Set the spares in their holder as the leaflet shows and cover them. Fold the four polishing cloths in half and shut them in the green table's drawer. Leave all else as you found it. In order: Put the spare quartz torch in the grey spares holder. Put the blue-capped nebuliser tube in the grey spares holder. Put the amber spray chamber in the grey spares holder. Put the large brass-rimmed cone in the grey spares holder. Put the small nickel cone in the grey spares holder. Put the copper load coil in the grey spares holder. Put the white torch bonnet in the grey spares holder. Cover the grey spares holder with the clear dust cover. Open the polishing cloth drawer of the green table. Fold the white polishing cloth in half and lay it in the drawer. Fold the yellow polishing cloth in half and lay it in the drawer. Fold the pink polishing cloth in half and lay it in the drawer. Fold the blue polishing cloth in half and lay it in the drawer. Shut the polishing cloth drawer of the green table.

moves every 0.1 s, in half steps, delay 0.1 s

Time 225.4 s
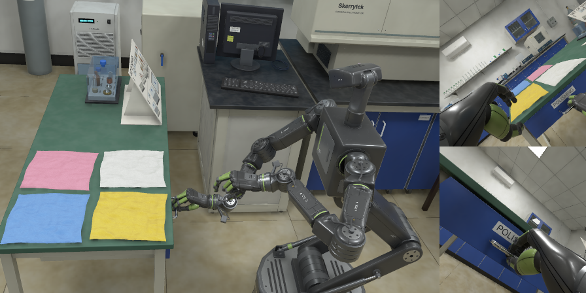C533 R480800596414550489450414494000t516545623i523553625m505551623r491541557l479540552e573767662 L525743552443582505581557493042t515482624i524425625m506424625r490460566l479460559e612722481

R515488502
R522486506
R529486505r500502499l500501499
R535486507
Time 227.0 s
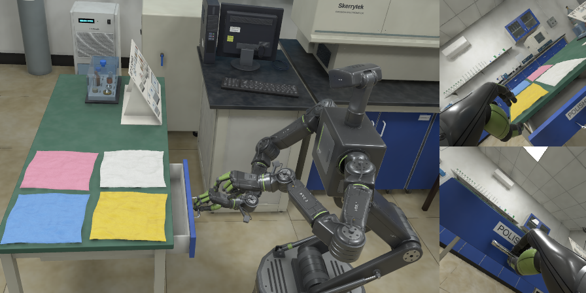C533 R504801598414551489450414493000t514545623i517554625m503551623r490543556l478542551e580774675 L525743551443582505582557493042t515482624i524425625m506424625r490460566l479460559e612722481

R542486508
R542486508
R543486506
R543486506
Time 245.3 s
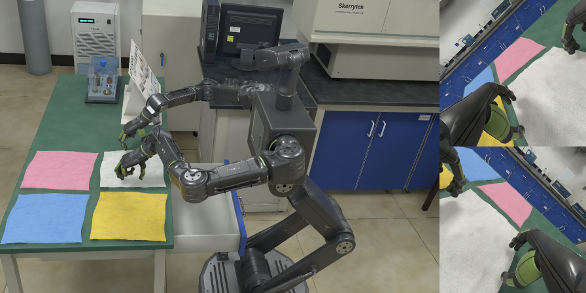C533 R432765648500600500402500478053t515512625i524581626m506581626r490540566l479539559e507724710 L439766594500600500600500503054t515488624i524419625m506418625r490460566l479460559e500717526

R504512498 L505514499
L504506498
R502500497
L501498498
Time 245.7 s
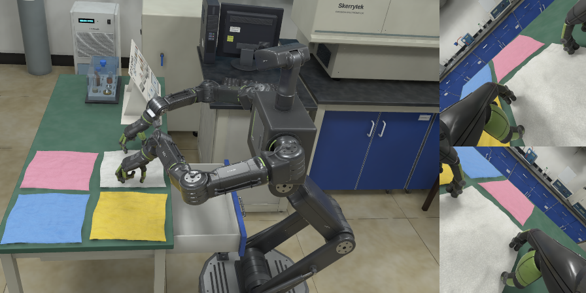C533 R432768648500600500402500478053t515512625i524581626m506581626r490540566l479539559e508726709 L439769594500600500600500503054t515488624i524419625m506418625r490460566l479460559e500718526

hold
R503498499
R503500499 L503500499
R503502499 L503502499
R503504499 L503504499
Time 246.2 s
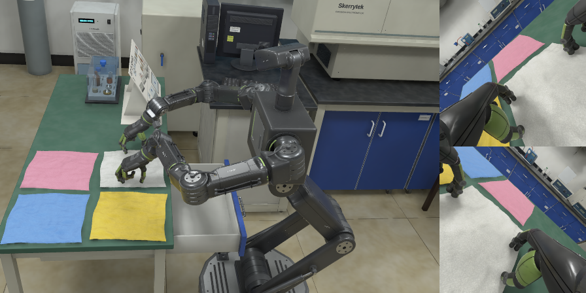C533 R432769648500600500402500478053t515512625i524581626m506581626r490540566l479539559e508726709 L439770594500600500600500503054t515488624i524419625m506418625r490460566l479460559e500719526

R501504498 L501504498
R501504498 L501504498
R503504499 L503504499
R504504498 L503504499
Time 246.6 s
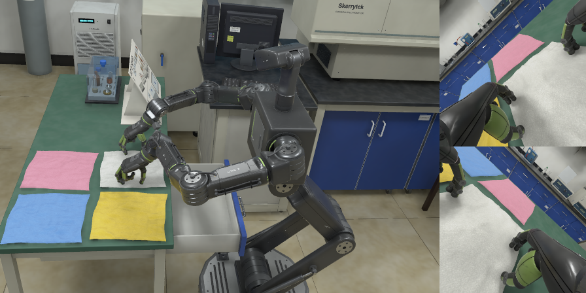C533 R432770648500600500402500478053t515512625i524581626m506581626r490540566l479539559e508727709 L439771594500600500600500503054t515488624i524419625m506418625r490460566l479460559e500719526

R502502497 L503504499
R503504499 L503504499
R503506499 L501504498
L501504498
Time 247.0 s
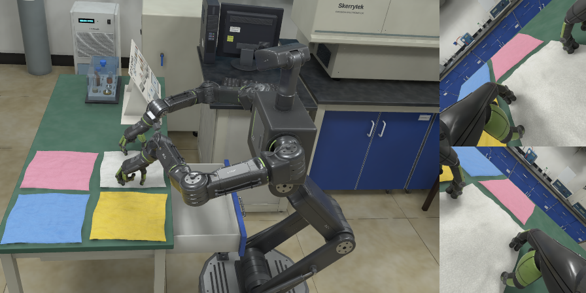C533 R432771648499600500402499478053t515512625i524581626m506581625r490540566l479539559e508727709 L439773594500600500600500503054t515488624i524419625m506418625r490460566l479460559e501720526

L501504498
Rm500501500 L501504498
Ri500501499 L501506498
Rt501500499
hold
Lt501499500
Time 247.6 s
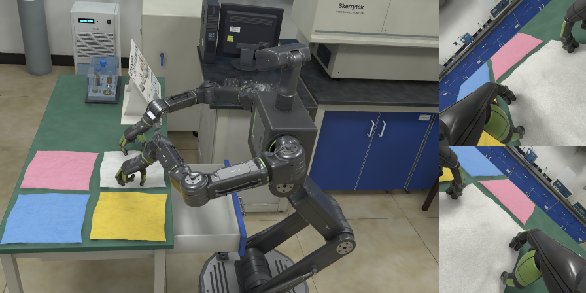C533 R432771648499600500402499478054t515512624i524581625m506581625r490540566l479539559e508727709 L439773594500600500600500503054t514488624i524419625m506419625r490460566l479460559e501721526

Ri500500501m500501501
hold
R504506498 Lt501499501m500499501
Rt500500501 L501504498501500498500
Rm500502501
hold
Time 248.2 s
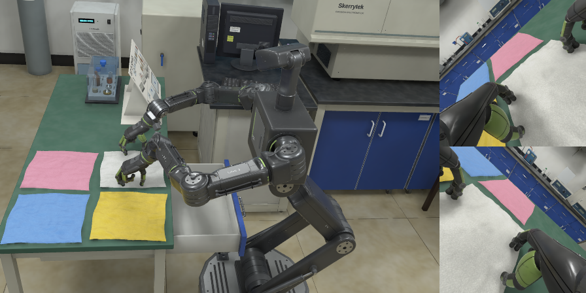C533 R432771648499600500402499478054t515512624i524581626m506581625r490540566l479539559e508727709 L439773594501600500600499503054t515488625i524419625m506419625r490460566l479460559e501721527

Lt502498500
R503506499t500501500m500501501 Lt501500499m500499500
Rt500508499i500496499m500496499r500500499 Lt501490499i499505500m500505499r500500499l500500499
Rt501516498i500492499m500493499r500500497l500500498 Lt502480497i499510499m500510498r500500497l500500497
Rt501521497i499490499m500490498l501500497 Lt502474495i499513498m500513497l501500497
Rt501522496i499491499m500490498r500500497 L504506498t502480496i499512498m500510498r500500497
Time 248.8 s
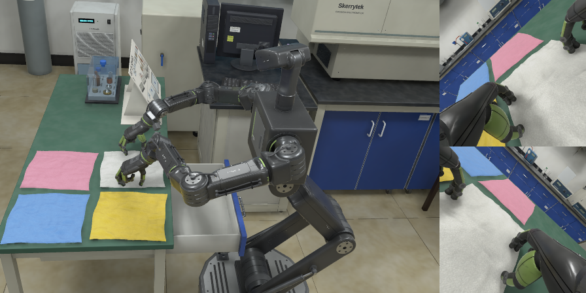C533 R432771648500600500402500478048t515515624i524578625m506578624r490540565l479539559e508727709 L439773594501600500600499503044t515482624i524422625m506424624r490460564l478460558e501721527

Rt501511498i499491499m500493499r500500497l501501497 Lt500494499i500509499m500505500r500500497l501499498
Rt499485502i500504500m500507502r500500502l500500502 Lt499504502i500506500m500502501l500500498
Ri501505501r499501503l500500502 Lt499507503m500500502r500500497l500500498
R503496499500500500500i501506501 L503498499500500500500m500500501l500500498
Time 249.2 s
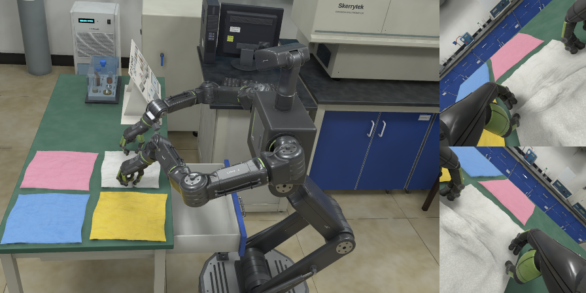C533 R431771648499600500402499478027t516530622i523574625m506571624r490540562l479539556e508727709 L438774594500600501600500504020t516466621i524428624m506434623r490460561l479460555e501721526

Rt500492501i501505501m500504501r500500502l500500502 Lt500502501i499506500m500501501r500499498l500499498
Rm500503501 Lt500499500i500504500m500502500l500499498
Ri500499500m500501501 Li500503500m500503500
Lt500498500i500503500r499499499
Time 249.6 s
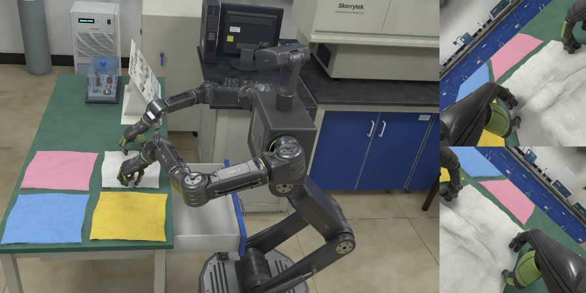C533 R431771648499600499402499478047t515516624i524579626m506577625r490540566l479539559e508727709 L439773594500600501600500503021t515470623i523434625m506434624r490459558l479459553e501721526

Rt500501500
R501502498t500501500 L501500498t500500501i500500501m500499500r500500501l501500502
Rm500502500 L501502498t500503501i500497501m500497501r500502503l500501504
Lt500505501i500496501m500496501r500501506l500501506
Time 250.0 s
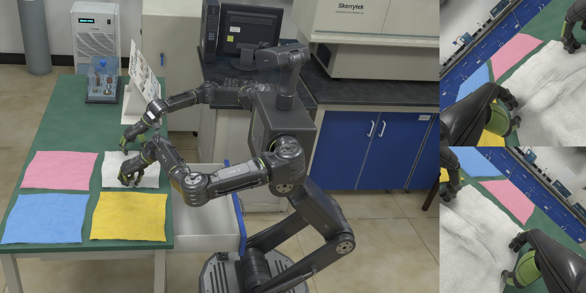C533 R431771648499600499402499478047t515515624i524578626m506577625r490540566l479539559e508727709 L439773594500600500600500503018t515469623i523436625m506436624r490459558l479459552e501721526

R501504498 Li501496500l500501505
Rm501502500 Lt500506501i501496500r500500503l501501503
Rt500505500i500494500m501496500 Lt500498501i501504500m500504500r500500503l501501502
Rm500496500 L503504499i500504500
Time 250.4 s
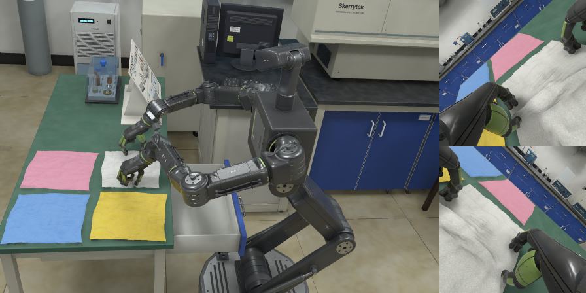C533 R431771648499600499402499478047t515515624i524578626m506577625r490540566l479539559e508727709 L438773594500600501600500504022t515470624i524433625m506433625r490460564l479461559e501721527

R504504498m500496500 L504506498t500497500i500505500m500505500
Rt500505500i500494500m500495500 L502506497t500495500i500505500m500505500
Ri500494500 L502504497t500495500m500504500
Rt501505500i500493499m500495500 Lt500498500i500505500m500505500
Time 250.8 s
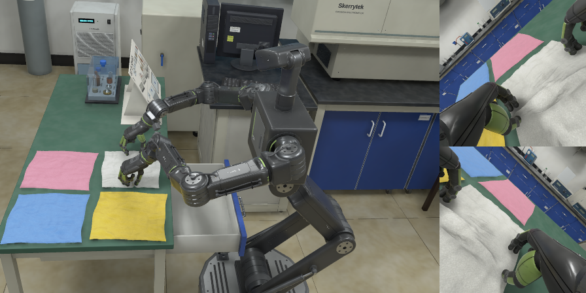C533 R431771648499600499402499478041t514517624i524573626m507573625r490540566l479539559e508727709 L439773594500600501600500503015t515468625i524439625m506439625r490460566l479461560e501721527

Rt501500500i499492499m500495500 Lt500500499i499505500m500505500
R503506499i499493499m500495500 L499504497i499505500m500505500
Ri500495500m500495500 Li500505500m500505500
R503504499i500496500m500495500 Li500505500m500505500
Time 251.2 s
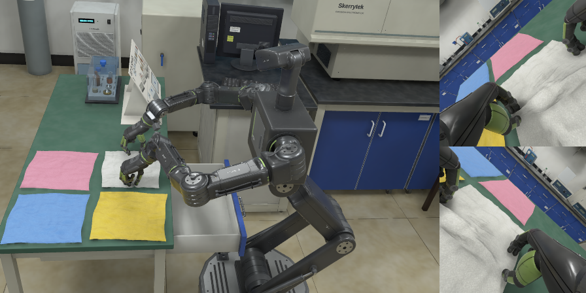C533 R431771648499600499402499478033t515517624i523565625m507566625r490540566l479539559e508727709 L439773594501600501600499503009t515469624i524445626m506445625r490460566l479461560e501721527

Ri500496500m500495500 Lt500499500i500506499m500505500
Ri500496500m500495500 Li500506499m500505500
Ri500496500m500499500 Lt500491498i499504498m500504498
Rt500501500i500496500 L504504498t502477492i497509496m499509494r500500497l500500498
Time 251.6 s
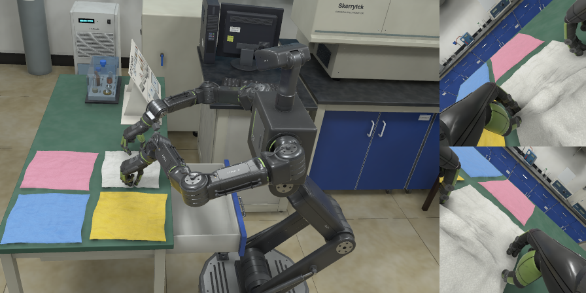C533 R431771647499600499403499478030t515516625i524560625m507563626r490540566l479539559e508727709 L438773594500600501600500504004t515470624i524451625m506450626r490460566l479461560e501721527

Ri500495500 Lt504466486i495514494m498514491l501500497
Ri500495500 Lt504467485i495514493m498512492r500500497
R503506499i500495500 Lt504468485i495515493m498512493r500500497l501500497
Ri500495500 Lt504467484i494515492m498513492r500500497
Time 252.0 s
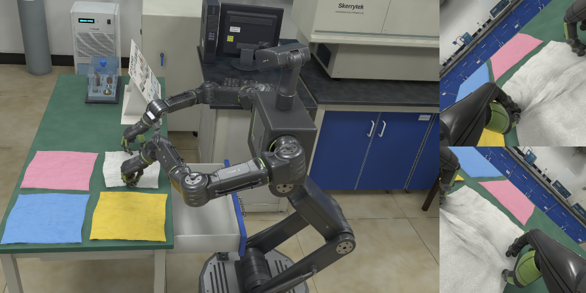C533 R431771647499600499403498478027t515517625i524554625m507564626r490540566l479539559e508727709 L439773594500600501600500503000t515464624i524453625m506455623r490460563l479461557e501721527

Ri500495500 L501504498i494516492r500500497l500500497
Rt500505500 Lt504467484m498513492r500500497
Rt501519497i498493497m499492497r500500499l500501499 Ll500499498
Rt503533491i496489495m499485494r500500497l500500497 Lt504466484m498514492r500499498l500499498
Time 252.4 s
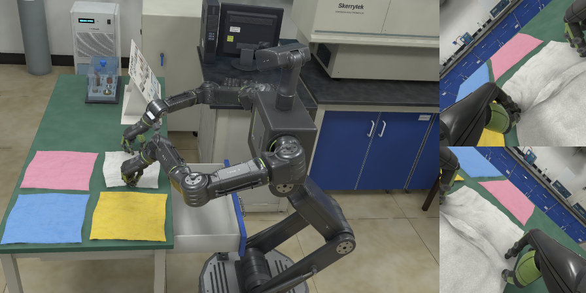C533 R431771647499600499402499478024t515517625i524548625m507564626r490540566l479539559e508727709 L439773594500600501600500503000t515464624i524453625m506455623r490460559l479461554e501721527

Rt504541486i496487493m499482492 L499504497
Ri497491495m499487495r500500497l501500497 Ll500499499
Rt505525490i497488494r500500497 Lr499499499l500499499
Rm499495498r500500497l501501498 Ll500499499
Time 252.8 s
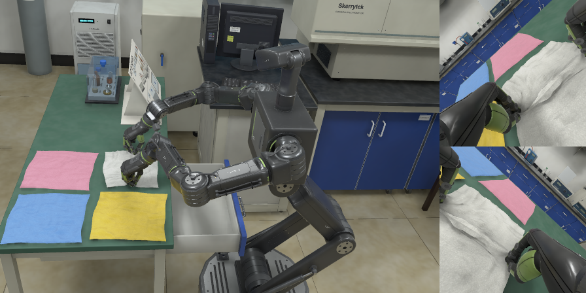C533 R431771648499600499402499478000t513538621i521543623m506547619r490540563l479539556e508727709 L439773594501600501600499503000t516463624i524453625m506456624r490459557l479460552e501721527

R501502498t506524490m500493498r500500497l500501498 Lr500499499l500499499
Rt506525489m500492498r500500497l500500498 Lr500498499
Rm500492497l500500498
Rt506526487m498491495r500501498l500501498
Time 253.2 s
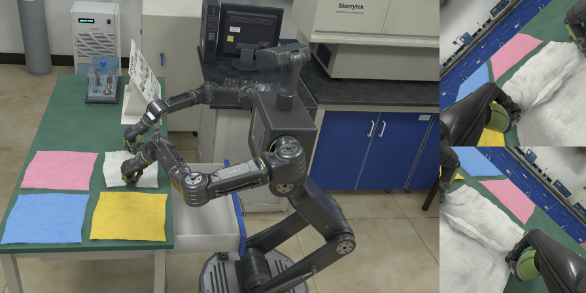C533 R431771648499600499402499478000t513539621i522543623m507547621r490540559l479540554e508727709 L439773594500600501600500503000t516463624i524453625m506456624r490458556l478459551e501721527

Rm499490495
Rr499501499
Rr499501499l500501499 Lt504466483
Rt506526488 L499502497
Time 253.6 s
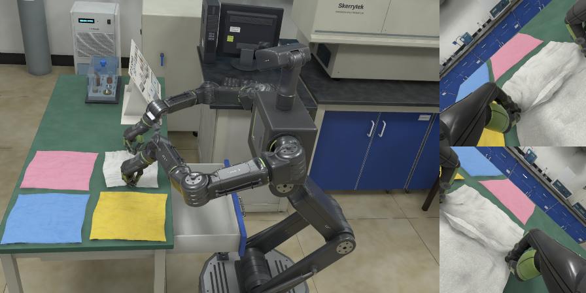C533 R431771648499600499402499478000t513539622i522543623m505545622r490541557l478541551e508727709 L439773594500600501600500503000t516463624i524453625m506456624r490457556l478458551e501721527

R501498498r500501499 L499498497
R501492498r500501499 L499494497
R501484498 L501484498
R503474499t505526487 L504476498
R504468498r500501500 L505470499
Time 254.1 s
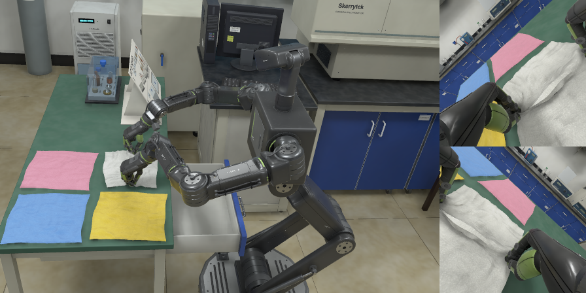C533 R431770648500600500402499478000t514540622i522544623m505545622r490542556l478542551e508727709 L438772594501600500600499504000t516463624i524453625m506456624r490457556l478458551e501720526

R504470498 L503470499
R503482499 L501482498
Ri496489493 L501494498
Ri497490494
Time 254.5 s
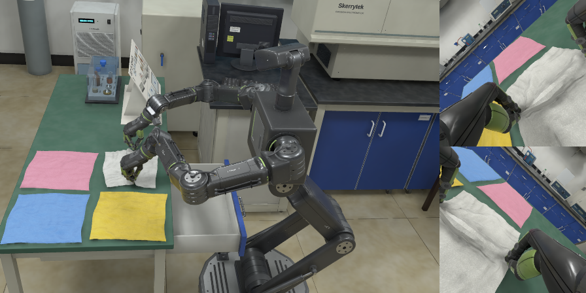C533 R431765648499600499402499478000t514540622i522544623m505545622r490543556l478542551e508725709 L439767594500600500600500503000t516463624i524453625m506456624r490457556l478458551e500718526

R501496498t505525488i497491494r500500499 L501496498
R504492498t504516493i498494497m499496498r500501498l500501498 L503492499
R504488498t502507497i500497499m500499500 L503488499
R503486499t501498500i502501500m500503502r499501498 L503486499
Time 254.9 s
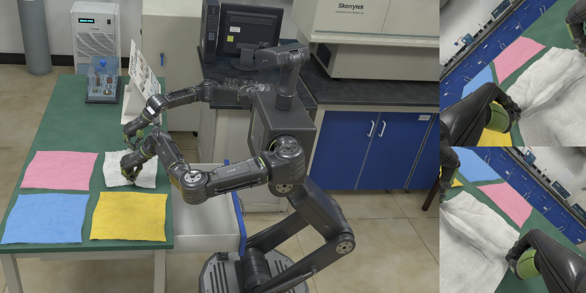C533 R431765648499600499402499478000t514541622i522547624m505546622r490543555l478542550e508725709 L438767594500600500600500504000t516463624i524453625m506456624r490457556l478458551e500718526

R501482498t500494501i501503501m501505502r499500500l500500501 L502482497
R501478498t500495501r500499502l501499503 L502480497
R501476498t501499500i500500501m501501500r500498504l501498504 L501478498
R501476498t500497502i501502501m501501502r500497509l501497508 L503476499
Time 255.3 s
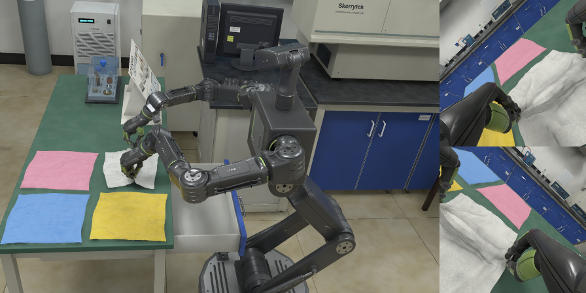C533 R431761648499600499402499478000t514537622i524550625m505550624r490543555l478542550e507724709 L439764594500600501600500503000t516463624i524453625m506456624r490457556l478458551e500717526

R503476499t500499501m501501501r500498509l501498508 L503476499
R503478499t500500501i500501500m500500501r500499507 L502478497
R501482498t500503501 L502482497
R501486498 L501486498
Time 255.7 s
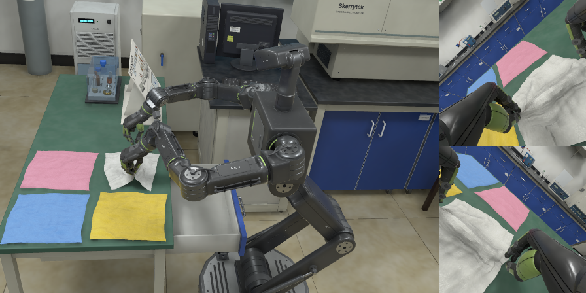C533 R431757648499600499402499478001t515535624i525551626m506551626r490540565l479539559e507722709 L439759594500600500600500503000t516463624i524453625m506456624r490457556l478458551e500714526

R501490498t500504501i500499500 L503490499
Rt501506500
Rt501505499i499497499m500498499
Rt502516494i497492497m500493496r500500498l500500498 L501498498
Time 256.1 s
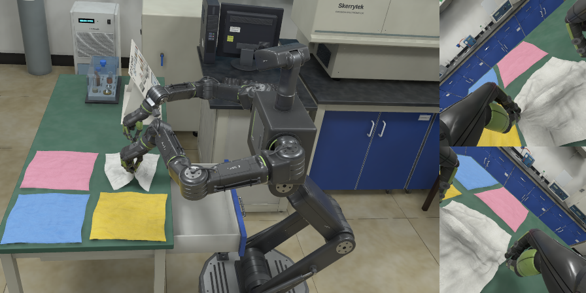C533 R431755648499600500402499478000t515539625i524551626m506551626r490540566l479539560e506722709 L439757594500600500600500503000t516463624i524453625m506456624r490457556l478458551e499714526

Rt502521491i497490496m499490494r500500497l500500497
Rt502515494i498493497m499493496r500500497l501500497
Rt501505498i499497499m500498499r500500497l501501497
Rt501500499i500500499m501500500l500500498
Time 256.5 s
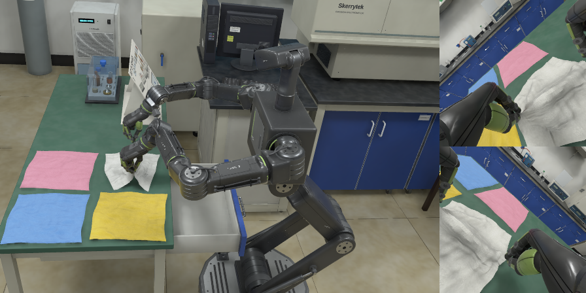C533 R431755648499600500402499478000t515544623i524549625m505549624r490540563l479539557e506722709 L438757594500600500600500503000t516463624i524453625m506456624r490457556l478458551e499714526

R502498497t500499500i500501500m501502500l500500499
R503498495t500498500i500503500m500503500r500500502l500500502
R502502492500498500500t500486501i500515501m501517501l500500503
R500504488501496498500t500488501i500513501m501510501r500500502
